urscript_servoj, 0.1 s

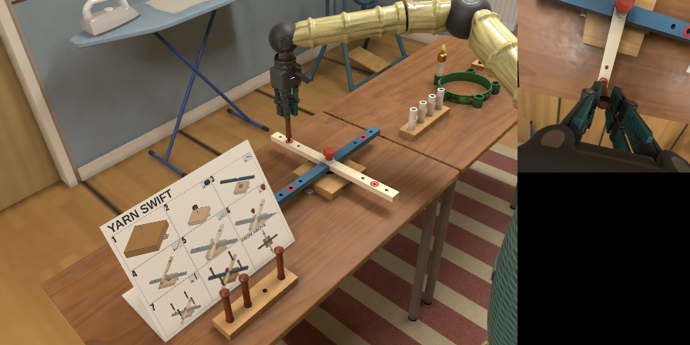R joints 115 50 63 82 -73 -84 49, 846 -407 178, 1 1 -100, 36 93 1, 18. Torso joints 492. Base. Camera 238 751 959, 42 -67 -61, -88 -48 -9
servoj([2.0041, 0.8745, 1.0921, 1.4373, -1.2792, -1.4604, 0.8530])
rq_move(213)
set_torso([0.492])
set_base([0.000, 0.000, 0.0000])

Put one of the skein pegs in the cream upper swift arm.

servoj([2.0006, 0.8748, 1.0886, 1.4395, -1.2805, -1.4535, 0.8537])
rq_move(252)
set_base([0.000, 0.000, 0.0003])
